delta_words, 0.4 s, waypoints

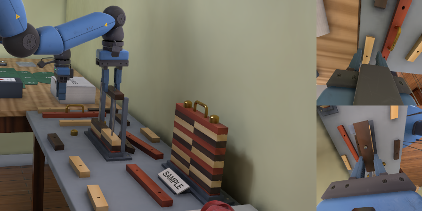R -126 309 1510, 2 100 2, -93 3 -38, 29. L -367 447 1933, 1 100 0, 35 0 -94, 44. Base. Camera 520, 2 23 97, 100 -9 0

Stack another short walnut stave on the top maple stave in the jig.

R down 74 away 1 tipaway 0 close 29 L left 1 down 30 tipaway 0 B500500500
